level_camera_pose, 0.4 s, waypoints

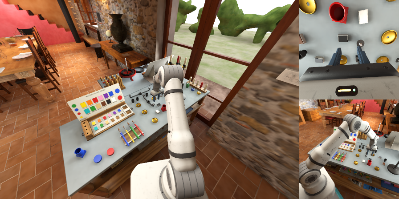R 65 664 707, 0 100 0, -79 1 -61, 44. Base. Camera 745, 0 68 73, 100 0 0
R516666427500600500421501439044 B500500500

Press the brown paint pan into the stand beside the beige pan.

R554668447501600501421501439044
